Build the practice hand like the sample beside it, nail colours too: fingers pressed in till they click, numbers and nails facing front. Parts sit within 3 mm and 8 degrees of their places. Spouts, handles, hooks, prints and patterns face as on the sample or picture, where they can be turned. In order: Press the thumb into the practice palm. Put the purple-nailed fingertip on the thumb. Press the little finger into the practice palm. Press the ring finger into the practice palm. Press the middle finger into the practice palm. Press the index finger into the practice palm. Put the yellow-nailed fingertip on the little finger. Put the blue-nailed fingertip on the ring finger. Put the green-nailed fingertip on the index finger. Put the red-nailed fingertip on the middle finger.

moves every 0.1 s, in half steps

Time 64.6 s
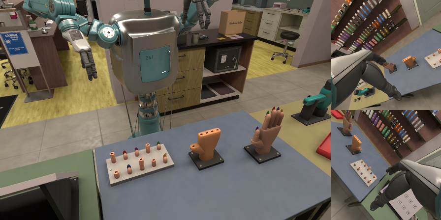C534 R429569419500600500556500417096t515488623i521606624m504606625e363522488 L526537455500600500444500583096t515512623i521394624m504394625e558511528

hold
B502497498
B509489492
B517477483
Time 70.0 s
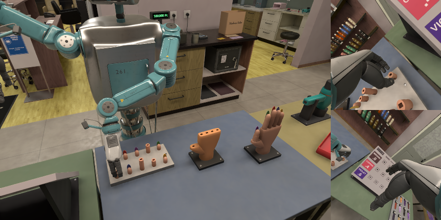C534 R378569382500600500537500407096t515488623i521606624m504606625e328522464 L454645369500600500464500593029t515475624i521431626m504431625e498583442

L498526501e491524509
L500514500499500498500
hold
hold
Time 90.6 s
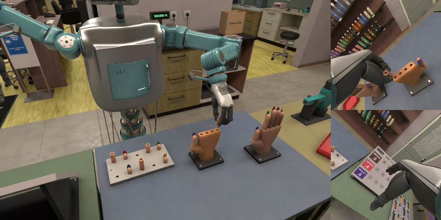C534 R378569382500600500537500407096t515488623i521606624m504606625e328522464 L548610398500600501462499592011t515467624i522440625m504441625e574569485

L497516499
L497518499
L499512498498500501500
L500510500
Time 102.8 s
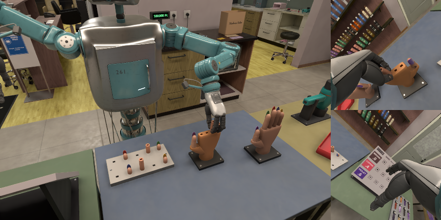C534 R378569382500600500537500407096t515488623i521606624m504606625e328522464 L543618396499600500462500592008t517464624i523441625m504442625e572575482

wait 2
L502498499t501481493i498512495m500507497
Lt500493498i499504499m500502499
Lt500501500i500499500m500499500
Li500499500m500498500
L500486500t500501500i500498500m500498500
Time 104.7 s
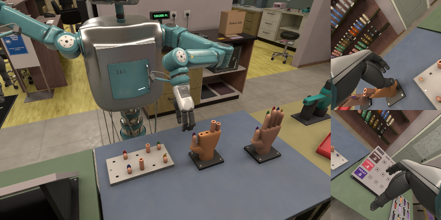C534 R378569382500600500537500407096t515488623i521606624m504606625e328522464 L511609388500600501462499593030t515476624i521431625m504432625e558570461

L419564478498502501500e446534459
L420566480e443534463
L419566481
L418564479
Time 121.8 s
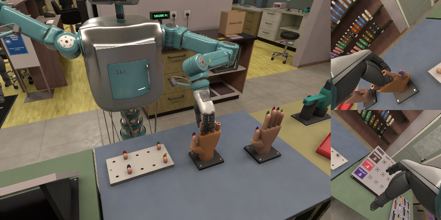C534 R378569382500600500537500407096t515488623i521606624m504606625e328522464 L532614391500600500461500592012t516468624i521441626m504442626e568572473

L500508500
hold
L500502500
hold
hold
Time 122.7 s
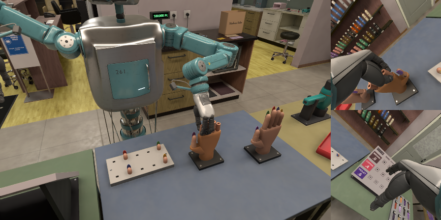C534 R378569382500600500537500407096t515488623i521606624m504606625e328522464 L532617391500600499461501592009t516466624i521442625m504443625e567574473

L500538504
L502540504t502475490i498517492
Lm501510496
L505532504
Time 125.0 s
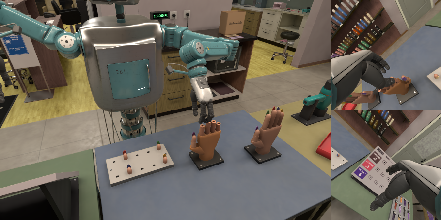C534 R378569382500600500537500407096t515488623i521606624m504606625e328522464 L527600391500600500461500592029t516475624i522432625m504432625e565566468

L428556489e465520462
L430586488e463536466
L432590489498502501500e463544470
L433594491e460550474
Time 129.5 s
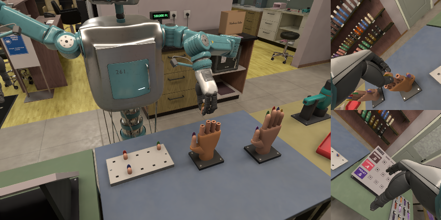C534 R378569382500600500537500407096t515488623i521606624m504606625e328522464 L535595394500600500462500592012t515470624i521442625m504445625e569563474

L585490517e530492554
L561526512e520510541
L533548507
L513550502
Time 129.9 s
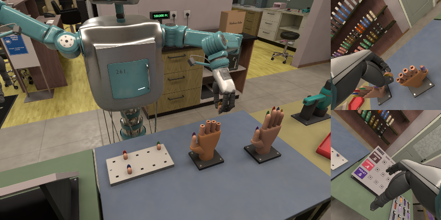C534 R378569382500600500537500407096t515488623i521606624m504606625e328522464 L548598397500600500462500592012t515470624i521442625m504445625e574564483

L503534501
L500518500
hold
hold
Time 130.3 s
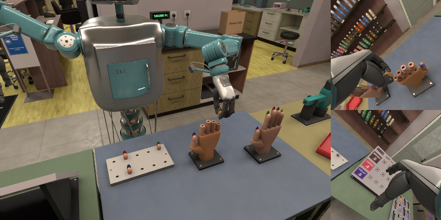C534 R378569382500600500537500407096t515488623i521606624m504606625e328522464 L549603397500600500462500592012t515470624i521442625m504445625e574567484

hold
L500512500
L501522502
L501522502
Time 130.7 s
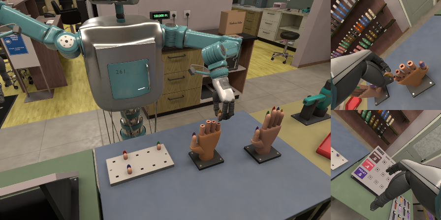C534 R378569382500600500537500407096t515488623i521606624m504606625e328522464 L549606397500600500462500592012t515470624i521442625m504445625e574568484

L500516500
L500510500
L500508500
L500506500
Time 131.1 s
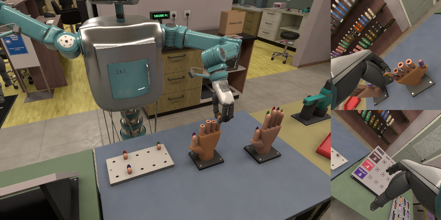C534 R378569382500600500537500407096t515488623i521606624m504606625e328522464 L549608397500600500462500592012t515470624i521442625m504445625e574569485

L498506501
hold
L500504500
Lt499496499m501502499
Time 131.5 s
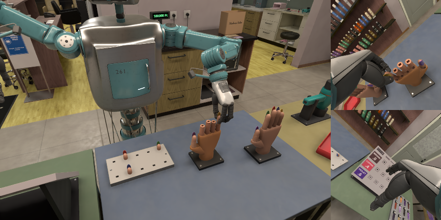C534 R378569382500600500537500407096t515488623i521606624m504606625e328522464 L549608397500600500462500592012t515470624i521442625m504445625e574569485

Lt499495499
L500504500t500492498i499504499m501503498
L500510500t500486496i499508497m500505497
L500516500t501481494i499511496m500507497
L500520500
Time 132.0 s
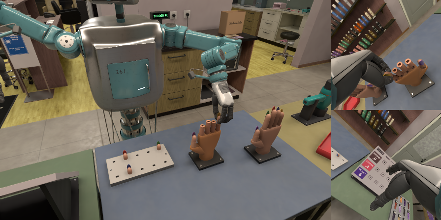C534 R378569382500600500537500407096t515488623i521606624m504606625e328522464 L549609397500600499462501592010t515469624i521443625m504445624e574570485

L500522500
L501522502
L501522502
hold
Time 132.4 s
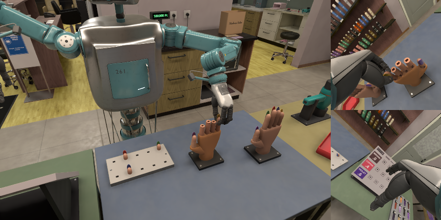C534 R378569382500600500537500407096t515488623i521606624m504606625e328522464 L548611397500600499462501592010t515469624i521443625m504446625e574570485

hold
hold
L500508500t501491497i500505498m500503498
L500500500t500501500i500501500m500501500
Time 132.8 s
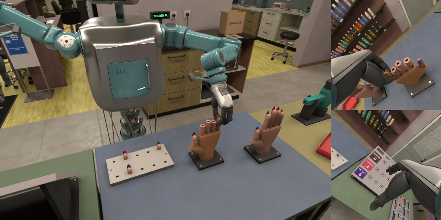C534 R378569382500600500537500407096t515488623i521606624m504606625e328522464 L548611397500600499462501592010t515469624i521443625m504446624e574570485

L502500499i500499500m500499500
L500498500t500501500i500498500m500498500
L500486500t500501500i500498500m500497500
L500468500t500502500i500497500m500497500
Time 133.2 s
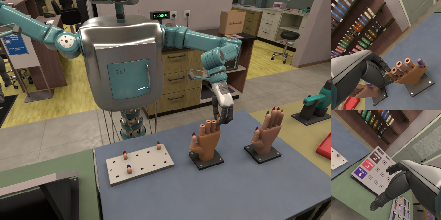C534 R378569382500600500537500407096t515488623i521606624m504606625e328522464 L549609397500600500462500592015t515472624i521441625m504443625e574570485

L500442500t500507500i500491500m500488500e502470495
L495426498t500506500e499462489
L478422494t500503500
L454432487t500499500
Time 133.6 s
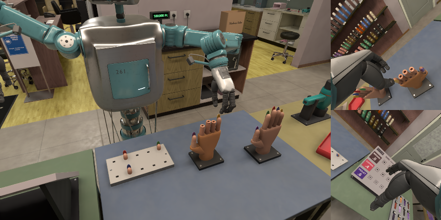C534 R378569382500600500537500407096t515488623i521606624m504606625e328522464 L545594396500600500462500592031t515477624i521432625m504432625e573563482

L427472479
L410516474
L408544473
L410554474e458518443
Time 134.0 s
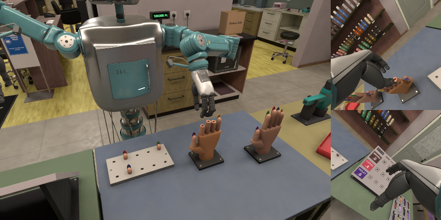C534 R378569382500600500537500407096t515488623i521606624m504606625e328522464 L527597391500600500462500592029t515476624i521432625m504431625e566563469

L411560476
L413560475
L413562475500502500500
L414562477
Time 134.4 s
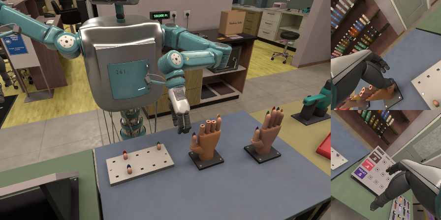C534 R378569382500600500537500407096t515488623i521606624m504606625e328522464 L508610385500600500462500593029t515476624i521432625m504431625e555569458

L414562477
L414560477e435526460
L414562477e430526463
L414562477e425528468
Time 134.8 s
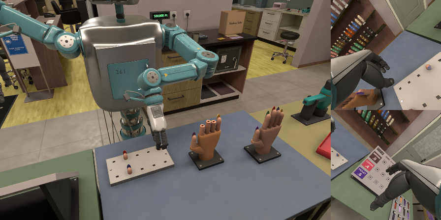C534 R378569382500600500537500407096t515488623i521606624m504606625e328522464 L489624380500600500462500593029t515476624i521432625m504431625e541575449

L414562477498502501500
L416560476
L419562476
L425562480
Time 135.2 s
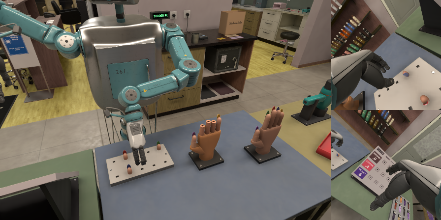C534 R378569382500600500537500407096t515488623i521606624m504606625e328522464 L471637375500600500463500593029t515476624i521432625m504431625e523582444

L444560485
L466556489
L485544494e476514502
L496532500
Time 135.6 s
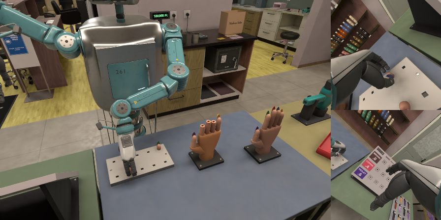C534 R378569382500600500537500407096t515488623i521606624m504606625e328522464 L465648373500600500463500593029t515476624i521432625m504431625e511588443

L500516500
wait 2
Lt500497500i500501500m500502500
Lt500495500i500504500m500504500
hold
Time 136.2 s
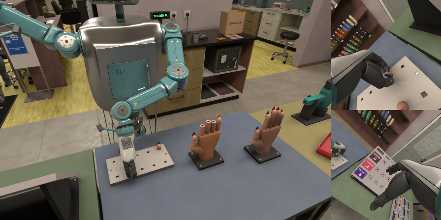C534 R378569382500600500537500407096t515488623i521606624m504606625e328522464 L465649373500600500463500593025t515473624i521433625m504433625e511588444

Lt500496500i500504500m500504500
Lt500496500i500504500m500504500
Li500504500m500504500
Lt500496500i500504500m500504500
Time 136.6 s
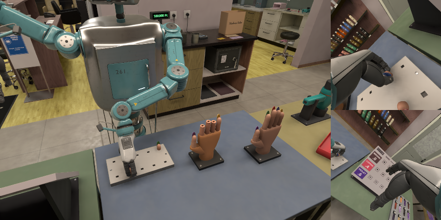C534 R378569382500600500537500407096t515488623i521606624m504606625e328522464 L465649373500600500463500593016t515469624i521438625m504438625e511588444

Lt500499500i500504500m500504500
Lt500501500i500499500m500504500
Li500499500m500504500
Lt500499500i500501500m500499500
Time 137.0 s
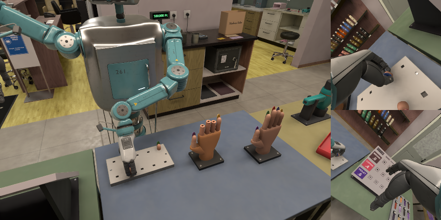C534 R378569382500600500537500407096t515488623i521606624m504606625e328522464 L465649373500600500463500593014t515470625i521439625m504442625e511588444

Lt501494499i500504499m501500500
L500498500
L500486500t500495499
L503470501m500502499
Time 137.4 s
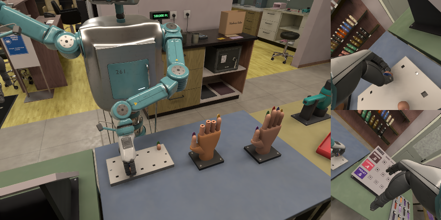C534 R378569382500600500537500407096t515488623i521606624m504606625e328522464 L465648373500600500463500593012t515468624i521440625m505441625e511588443

L518452504
L537438509
L560434517
L579438523e586466512
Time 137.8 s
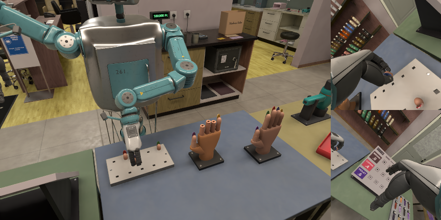C534 R378569382500600500537500407096t515488623i521606624m504606625e328522464 L472636375500600499463501593012t515468625i521440625m504442625e522583444

L589442524t501494498i500503499
L589444524i500504499m500502499
L589444524
L590444523i499504499
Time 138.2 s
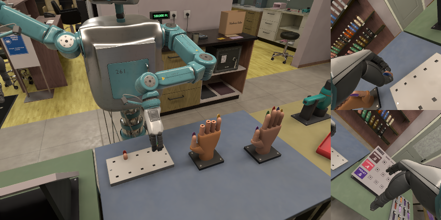C534 R378569382500600500537500407096t515488623i521606624m504606625e328522464 L491623380500600499463501593012t515468624i522440625m504442625e541577449

L591444525502498499500e574466539
L590444526e569464542
L589446524e564468547
L589446524e559472550
